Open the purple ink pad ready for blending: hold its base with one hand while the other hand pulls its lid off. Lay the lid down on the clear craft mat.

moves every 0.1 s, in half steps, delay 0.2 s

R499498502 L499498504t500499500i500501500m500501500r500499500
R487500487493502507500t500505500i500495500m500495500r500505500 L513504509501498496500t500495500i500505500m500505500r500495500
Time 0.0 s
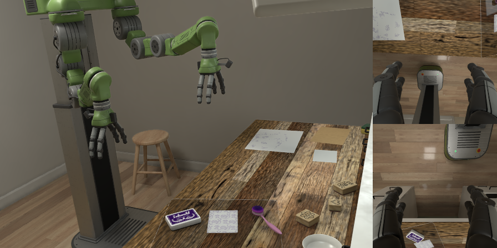C518 R418616564500600500546500589126t518426647i518574647m482574647r482426647e382579627 L518584595500600500454500411126t518574647i518426647m482426647r482574647e472537656

R468506461482506519500e506500492 L534514518501496488500i500505500m500505500r500495500
R453506434473508530500t500504500i500496500m500496500r500504500e509500487 L551522528502494479500t500495500i500505500m500505500r500495500
R442498415464510539500t500502501i500496501m500496501r500503501e515510478 L567528533502494475500t500497500i500504500m500504500r500496500e503518507
R439486405458508544500t500510503i500484504m500484504r500516504 L576530537504492473500i500501500m500501500r500499500
R442472400454506543500t500501500i500499500m500499500r500501500 L581526538503492471500t500495501i500510502m500510502r500490502
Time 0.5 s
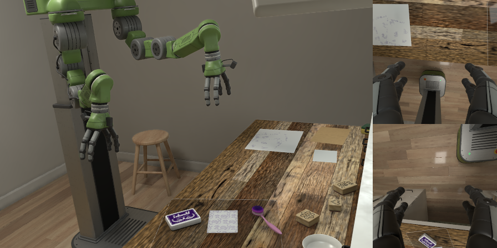C518 R410618553484598486549520585121t518431647i518568647m482568647r482432647e383579626 L527588599510599502457506410119t518568647i518432647m482432647r482568647e473540657

R449458400452504542500t500506501i500490502m500490502r500510502 L581526538501494470500t500499500i500501500m500501500r500499500
R459444404449502543500t500496498i500507497m500507497r500493497 L581520538501494470500t500497501i500506501m500506501r500494501
R471432408449498540500t500503500i500496500m500496500r500504500 L581518541500494468500t500491502i500514502m500514502r500486502
R485422412449494540500t500496499i500507498m500507498r500493498 L582516539499494466500t500501499i500497499m500497499r500503499
R498414417448490537500t500497499 L583514537497496464500
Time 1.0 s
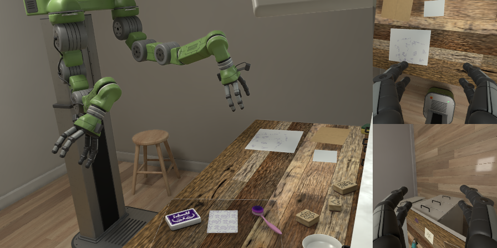C518 R395607525449571452534569564109t518436648i518561648m482561648r482438648e387583619 L550595608535593505467518408109t518564648i518439648m482439648r482561648e476547661

R512408421449486536500 L583510534496498463500
R527406429452482535500 L586504534494498459500
R541406436453480533500 L587502532490500457500
R555408443457476531500 L584498530489504456500
R567412451460472531500 L580492525487508455500
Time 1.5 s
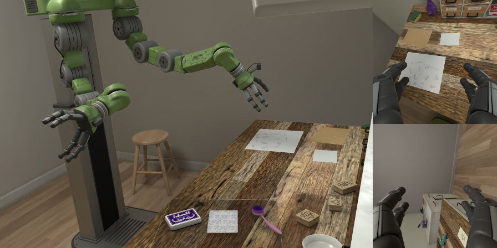C518 R398583502440524424502596529117t518433647i518566647m482566647r482433647e392586613 L574597617564577504477524406114t518565646i518435647m482435647r482565647e478556667

R579416459463468530500 L571488519483510454500
R588422466465466530500 L560484512481514456500
R596432473470466530500 L545482504479520459500
R604440479473464530500 L534480496478524461500
R611452483477460530500 L520480492478526465500
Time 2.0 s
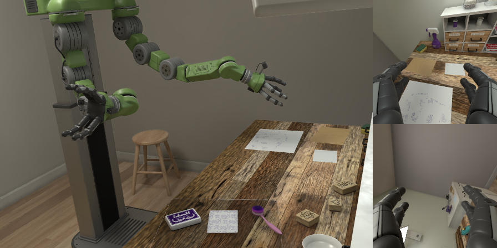C518 R418560490461481410472596492117t518433647i518566647m482566647r482433647e397586607 L594594621588547488477520405114t518565646i518435647m482435647r482565647e478566675

R616460489480460530500 L507482486478530468500
R610474497485462529500 L493482481479532474500
R601486501489464527500 L483488482481530478500
R590494503492468526500 L481488482483528482500
R565498503495478518500 L489494488489520488500
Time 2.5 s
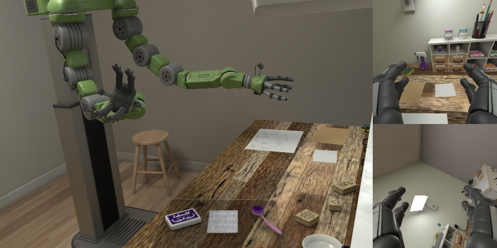C518 R449549486499460408456582464117t518433647i518566647m482566647r482433647e401586603 L597589616590517459457510410114t518565646i518435647m482435647r482565647e476575684

R540502505499486512500 L492494494493512493500
R530502506500488510500 L485494497494512494500
R527502506499488509500e501502498 L481494499495512497500e516408498
R525502505500490507500e505494496 L478494497495512497500e510446500
R525502505500492507500 L483496496495512497500
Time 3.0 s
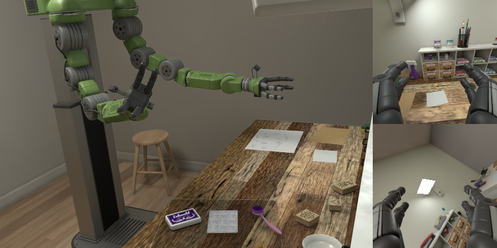C518 R464550486520459411451575455117t518433647i518566647m482566647r482433647e403586602 L594587612584505446445507417114t518565646i518435647m482435647r482565647e477569686

R528504505499490509500 L486500495497512498500
R528504505499490509500 L489496495497510498500
R544512506500486514500 L476496489494516494500
R577528511504474527500 L454496483490530490500e502510511
R597544517508468534500e508498491 L431502480488542492500e498522518
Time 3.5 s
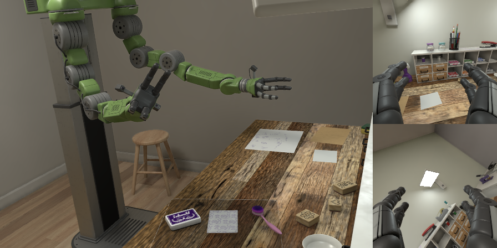C518 R472551487531460414450570450117t518433647i518566647m482566647r482433647e404585601 L589587610578500437437506422114t518565646i518435647m482435647r482565647e478559687

R599560521512468539500e510498492 L421508481489546495500e494530520
R591572523514470543500e511496491 L416510484491548496500e492538519
R578582524516470544500e510492492 L412512487492548497500e492544519
R580608528523468555500e517482492 L409514492494546498500e490542518
R586642534531464569500e523476494 L409516496498546499500e494528513
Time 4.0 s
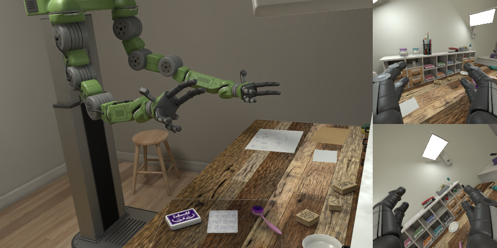C518 R494564490557479421443560443117t518433647i518566647m482566647r482433647e407585598 L570588604548490413413504451114t518565646i518435647m482435647r482565647e476565691

R577668540538460579500e528476495 L411520500500544500500e500512510
R548672543543460580500 L415520505502542501500
R506646533539468570500 L415524508503540502500e504502505
R461612512534484557500 L414522512504540501500
R434598501530498552500e505442479 L412528515507542500500e502510504
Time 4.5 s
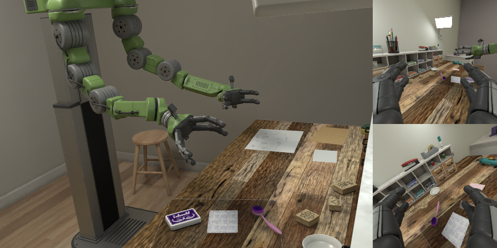C518 R506598496562532428422538450117t518433647i518566647m482566647r482433647e412578597 L545594603511490401401502488114t518565646i518435647m482435647r482565647e473571695

R416574496522512553500 L414520519509542501500e509494501
R400570502517522557500 L422520522509538501500e506500502
R410556504513522545500 L437526522509530501500
R445520496505516528500 L461514515506520499500
R473506496503510514500 L481504507503510499500
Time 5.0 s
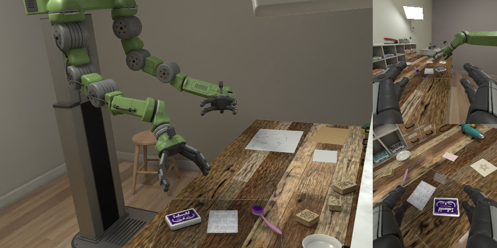C518 R486622496533569436408508461117t518433647i518566647m482566647r482433647e413571594 L523602607477498403403500523114t518565646i518435647m482435647r482565647e472574697

hold
hold
R498498503
L498498503
hold
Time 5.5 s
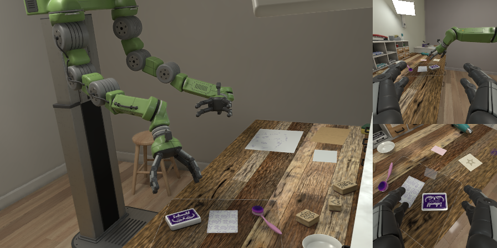C518 R481624496523573436406500467117t518433647i518566647m482566647r482433647e414570593 L519603608470500404404500530114t518565646i518435647m482435647r482565647e472574697

hold
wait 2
L498496503
R498496503
hold
hold
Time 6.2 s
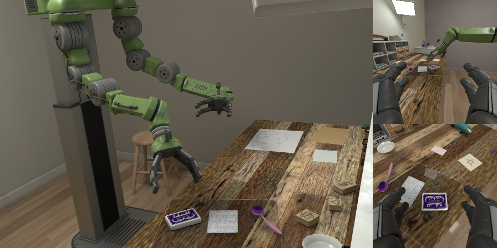C518 R481624496523573436406500467117t518433647i518566647m482566647r482433647e414570593 L519603608470500404404500530114t518565646i518435647m482435647r482565647e471574697

hold
R499502502 L497502501
R499514502e504516498 L497514501e504514498
R499530502e504532498 L498530503e504532498
R499542502e501542498 L498544503e506542499
R499544502e501542498 L499544502e507542497
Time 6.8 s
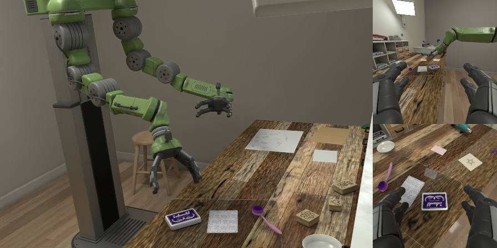C518 R481625496523573436406500467117t518433647i518566647m482566647r482433647e414571593 L519604608470500404404500530114t518565646i518435647m482435647r482565647e472575697

R499540502e501540498 L499538502e504540498
R499526502e501532498 L499526502e503534499
hold
hold
hold
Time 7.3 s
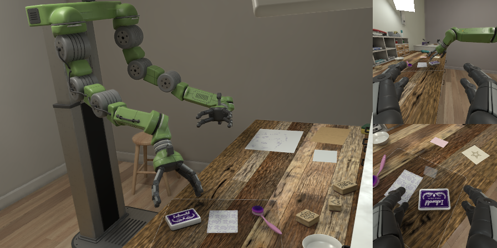C518 R481636496523573436406500467117t518433647i518566647m482566647r482433647e414582593 L519615608470500404404500530114t518565646i518435647m482435647r482565647e472586697

hold
hold
R502508497
R505518489
R508532481
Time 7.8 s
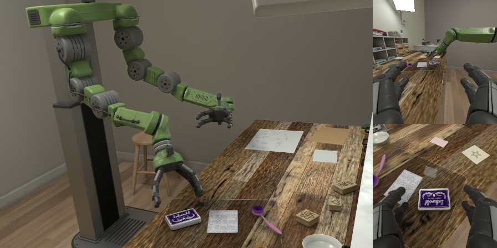C518 R481636496523573436406500467117t518433647i518566647m482566647r482433647e414582593 L519615608470500404404500530114t518565646i518435647m482435647r482565647e472586697

R510540478
R510540482
R504534491498498499500t500504500i500499500m500499500r500501500
R499522497t500510500i500493500m500493500r500507500
R499512502t500512500i500489500m500489500r500511500
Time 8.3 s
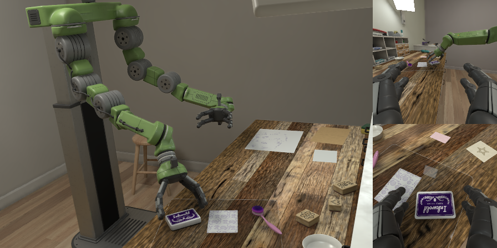C518 R484645491522573436406500467117t518433647i518566647m482566647r482433647e419581587 L519615608470500404404500530114t518565646i518435647m482435647r482565647e471586697

R498504503t500509499i500490499m500490499r500510499
Rt500506499i500491499m500491499r500510499
Rt500504500i500496500m500496500r500504500
Rt500496501r500502500
Rt500497502i500493501m500490501r500509501
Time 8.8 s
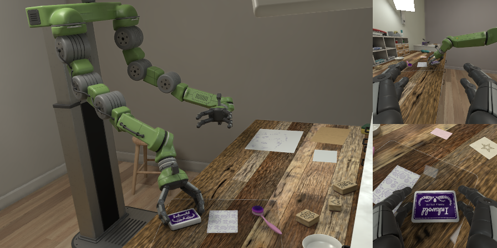C518 R484649490523573436406500466091t518447646i518554647m482555646r482445646e419582586 L519615608470500404404500530114t518565646i518435647m482435647r482565647e471586697

Rt500504502i500484501m500482501r500518501
Rt500511501i500479499m500476500r500524500
hold
Ri500493499m500478500r500522500
Rt500496498i500517500m500496500r500504500
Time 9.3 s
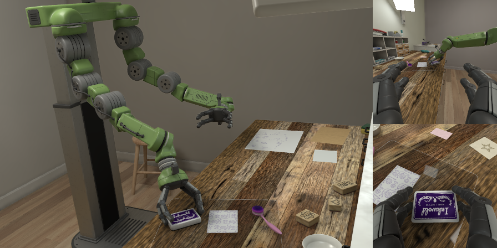C518 R484649490523573436406500466072t518450648i518539647m482554647r482446647e419582586 L519615608470500404404500530114t518565646i518435647m482435647r482565647e471586697

Rr500505500
Rm500495500
Rm500493500r500507500
Rm500492500r500508500
hold
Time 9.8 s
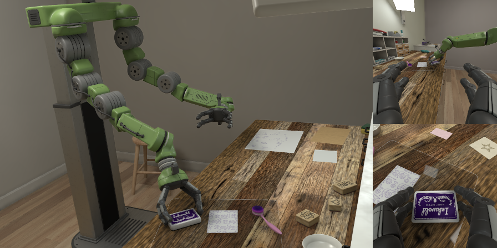C518 R484649490523573436406500466083t518450646i518549647m482555646r482445646e419582586 L519615608470500404404500530114t518565646i518435647m482435647r482565647e471586697

Rm500491500r500509500
R498492503m500490500r500510500
R498484503m500489500
R500474507496498499500r500511500
R502464516488496497500m500488500r500512501
R504464529478492490500m500487500r500513501
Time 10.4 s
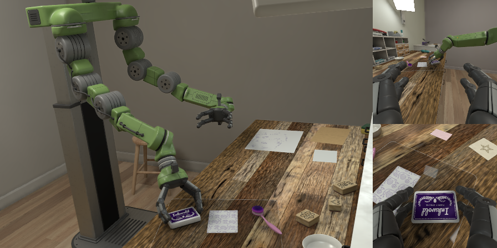C518 R484646491524572435406500465084t518450646i518550647m482554646r482446646e418582588 L519615608470500404404500530114t518565646i518435647m482435647r482565647e471586697

R510468546465484484500m500487501r500514501
R513472559456478480500m500486501
R514474568454472476500r500515501
R517474574457464474500m500485501r500516501
R518474577460460473500m500484500
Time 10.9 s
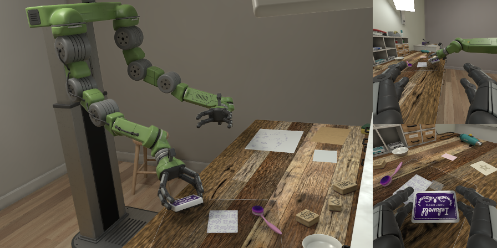C518 R487638503544545422413500451084t518450646i518550647m482554646r482446646e405596605 L519615608470500404404500530114t518565646i518435647m482435647r482565647e471586697

R516474573467460473500m500483500r500517500
R512476561479462478500
R510474550482466483500m500482500r500518500e494442498
R512474557485462483500m500481500r500519500
R516474569488452485500m500480500
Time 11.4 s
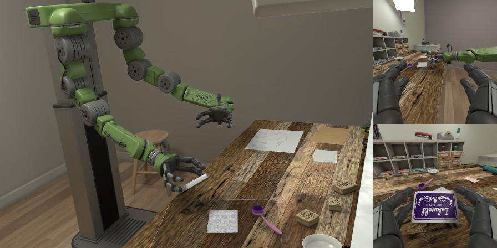C518 R492631518572516433432500427084t518450646i518550647m482554646r482446646e397595613 L519615608470500404404500530114t518565646i518435647m482435647r482565647e472586697

R521466577492444487500r500520500
R521466579496440492500m500479500e501480481
R521468577499438497500m500478500r500521500e504490476
R520468574503436507500e511486469
R521466569502438516500m500477500r500522499e516484465
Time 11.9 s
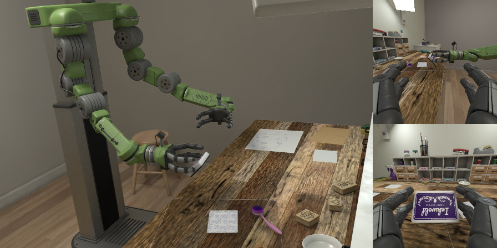C518 R498623539596503472472499404084t518450646i518550647m482554646r482446646e395587611 L519615608470500404404500530114t518565646i518435647m482435647r482565647e472586697

R520466567498440521500r500523499e524478461
R519468564496442524500m500476500e531476458
R518468558493444529500r500524499e541470453
R517472553490444532500m500475500
R516472547487444530500m500474499r500525499
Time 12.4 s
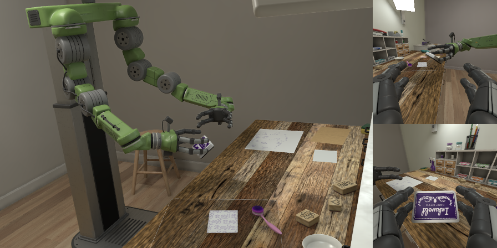C518 R503615558595519525526499403084t518450646i518550647m482554646r482446646e399582604 L519615608470500404404500530114t518565646i518435647m482435647r482565647e471587697

R517474546484446528500r500526499
R519472544482446524500m500473499
R517472546480444523500r500527499
R518472548475446522500m500472499
R518472548472448520500r500528498 L496498499
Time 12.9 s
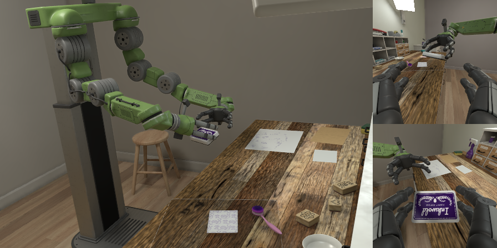C518 R508609573560549564573499432084t518450646i518550647m482554646r482446646e418566589 L519615608471500404404500529114t518565646i518435647m482435647r482565647e471587697

R517474550472452517500m500471498 L492498487
R516476544473458515500m500470498r500529498 L487498469
R509482533479470510500 L482498449
R505488521487482505500m500469498r500530498 L478498437
R500496510493492503500 L477498438e507486464
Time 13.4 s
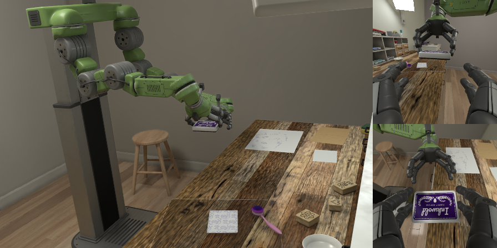C518 R511604584525570567594500465084t518450646i518550647m482554646r482447646e433555588 L517615603470500404404500530114t518565646i518435647m482435647r482565647e471587696

R498496503m500468497r500531497 L480498448
L486498464
Rm500467497r500532497 L490500479
L494498491
Rm500466497r500533497
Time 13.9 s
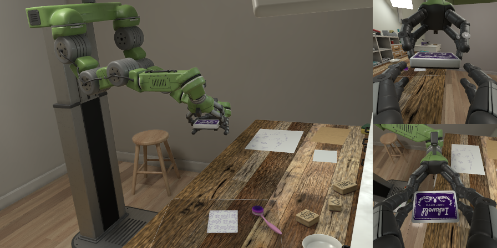C518 R511604585520573565595500470084t518450646i518550647m482554646r482447646e436552590 L513615589470500405405500530114t518565646i518435647m482435647r482565647e471585688

hold
Rm500465496r500534497
Lt500494500i500503500m500503500r500496500
Rm500464496r500535496 L498496496498502499500t500488500i500509500m500509500r500491500
L496496492t500487500i500511500m500511500r500488500
Rm500463495r500536496 Li500511500m500511500r500489500
Lt500505501i500511500m500511500r500488500
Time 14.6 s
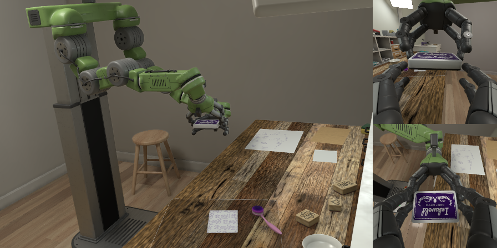C518 R512604585521573565595500470084t518450646i518550646m482553646r482447646e436552590 L512615588470500405405500530105t518559646i518439647m482439647r482561647e472585687

Rm500462495r500537496 Lt500508500i500499500m500512500r500488500
Lm500512500r500488500
Rm500462495r500538496 Lm500512500r500489500
Rm500461495r500539495 Lt500491501i500508501m500504500r500496500
Lt500482501i500519500m500511499r500489499
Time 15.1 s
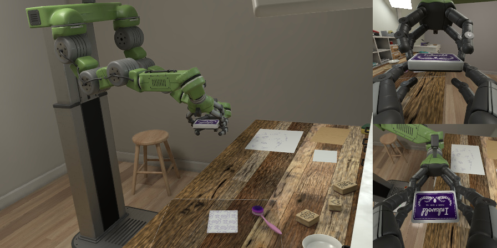C518 R511604585521573565595500470084t518450646i518550647m482553646r482446646e436552590 L512615587470499405405500530101t518561647i518444647m482456647r482543647e472584686

Rr500540495 Lt500478500i500528499m500517497r500482497
Rm500460494 Lt500482499i500528498m500517496r500482496
Rr500541494 Lm500510498
Lt500484500i500527498r500497499
Rm500459494r500542494
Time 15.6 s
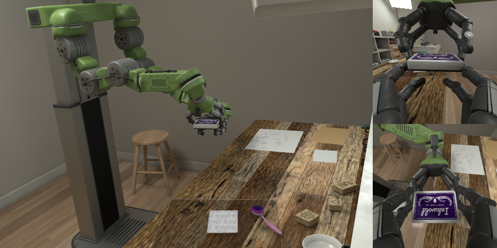C518 R512604585521573565595500470084t518450646i518550646m482553646r482447646e436552590 L512615587470499405405500530091t518553647i518446647m482476644r482523644e472584687

hold
R498496503e504504498
R498492503m500458494r500543494e504506498
R498488503e507506497
R498484503500498500500e505500496 Le512490493
R498482503m500457494e505498496
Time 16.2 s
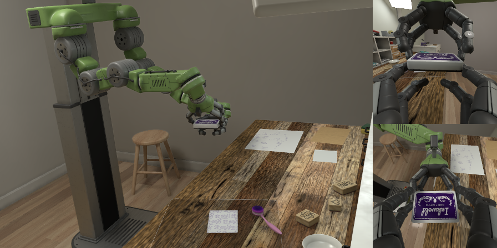C518 R512603585521573565595500469084t518450646i518550646m482553646r482447646e436553590 L512615587470499405405500530091t518553646i518447647m482479644r482520643e472585687

R497482501e505498496
R496482502e502500497
R498478503e501496498
R498478503e504496498
R498480503e505498496 Le504498498
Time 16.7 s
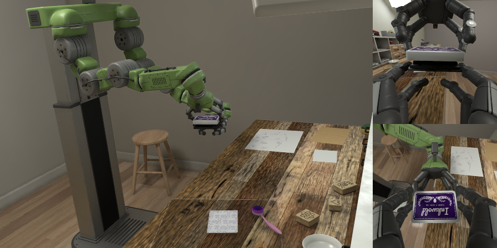C518 R512599585520573565595500470084t518450646i518550646m482553646r482447646e436553590 L512615587470499405405500530090t518553646i518447647m482479644r482520643e472584686

hold
hold
hold
R491498482500510500500t500498500i500503500m500459495r500541495
R480498458500520500500t500496500i500504500m500460496r500540496
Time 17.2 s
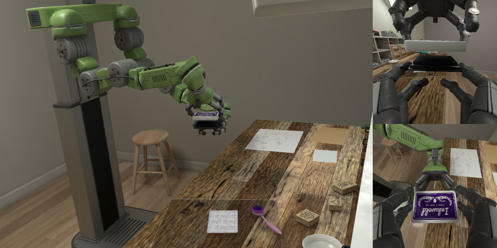C518 R512596585520573565595500470084t518450646i518550646m482553646r482447646e436553590 L512615587470499405405500530090t518553646i518447647m482479644r482520643e472584686

R466498429500532500500
R457500406500544500500m500461496
R456504398500550500500
R456514400500550500500r500539496
R460540410498550499500
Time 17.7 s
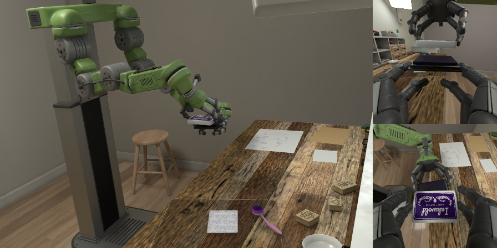C518 R506596570534573559586500449091t518446646i518554647m482553647r482447646e428556586 L512615587470499405405500530090t518553646i518447647m482479644r482520643e472584686

R463564419498550499500
R464578428498550499500
R467582432498550499500
R467586432500550500500m500462496
R467586432500550500500
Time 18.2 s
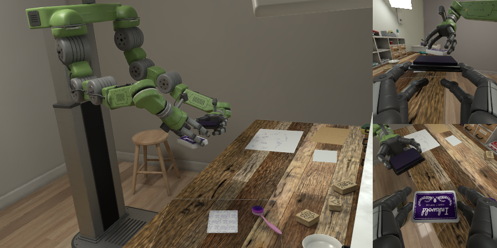C518 R496608545558573537554500416092t518446646i518554647m482553647r482447647e414568584 L512615587470499405405500530090t518553646i518447647m482479644r482520643e472584686

R467586432497550501500
R468586433497550501500r500538496
R470586434497550501500
R471582437497546501500
R478570454498536499500m500463496
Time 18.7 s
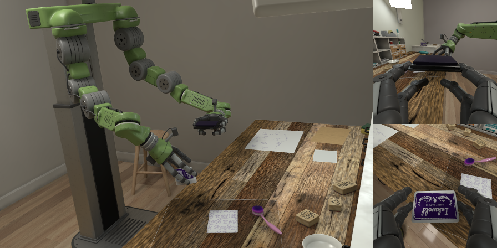C518 R488632525568573508511501401092t518446646i518554647m482553647r482447647e406581587 L512615587470500405405500530090t518553646i518447647m482479644r482520643e472584686

R486554471498524499500
R493534488497512501500
R500518500t500498500i500502500m500465498r500536498
R501508506t500492500i500508500m500471501r500530501
R499502504t500489500i500511500m500476503r500525503
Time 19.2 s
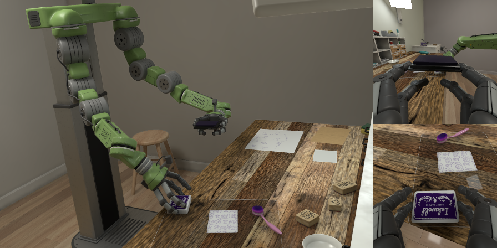C518 R483649512568573488483500401092t518446646i518554647m482553647r482447647e404587586 L512615587470500405405500530090t518553646i518447647m482479644r482520643e472584686

Rt500492500m500477503r500522503
R501500503m500479502r500520502
Rm500482502r500518502
Rm500484501r500516501
Rm500486501r500514501
